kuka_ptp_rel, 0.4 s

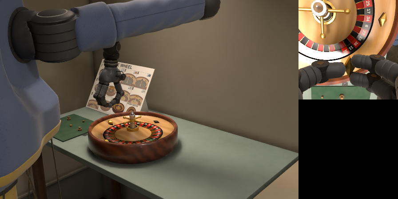R joints 100 46 -107 124 -76 6 17, 594 -201 175, -10 6 -99, -86 49 12, 7, tips 0 -16 158, 15 13 160, -15 13 160. Torso joints 767. Base. Camera -903 -731 716, 93 22 -31, 22 -98 -3

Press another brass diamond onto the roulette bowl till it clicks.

PTP_REL {A1 2.27, A2 11.37, A3 -2.30, A4 3.58, A5 -1.84, A6 -0.60, A7 -6.64}
GRIP(0.0)
SET_torso({t1 -1.0})
